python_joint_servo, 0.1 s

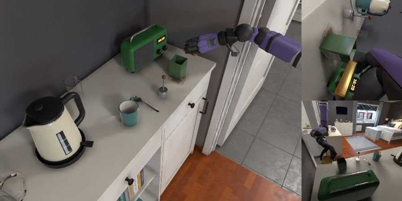R joints 19 20 78 -44 -32 -62, 657 -50 117, 78 -29 -55, 34 94 0, 70, tips 15 3 122, 21 88 123, 4 88 123, -12 82 120, -28 84 106. Torso joints 566. Base. Camera 253 877 800, 40 -56 -73, -82 -58 0
arm.servo_j([0.326, 0.357, 1.362, -0.763, -0.565, -1.082])
arm.gripper.move(0.070)
arm.move_thumb(0.015, 0.003, 0.122)
arm.move_index(0.021, 0.088, 0.123)
arm.move_middle(0.004, 0.088, 0.123)
arm.move_ring(-0.012, 0.082, 0.120)
arm.move_little(-0.028, 0.084, 0.106)
torso.move(0.566)
base.move(0.000, 0.000, 0.000)

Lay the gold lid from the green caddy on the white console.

arm.servo_j([0.344, 0.331, 1.276, -0.689, -0.481, -1.180])
arm.gripper.move(0.054)
arm.move_thumb(0.015, 0.012, 0.122)
arm.move_index(0.021, 0.081, 0.124)
arm.move_middle(0.004, 0.086, 0.123)
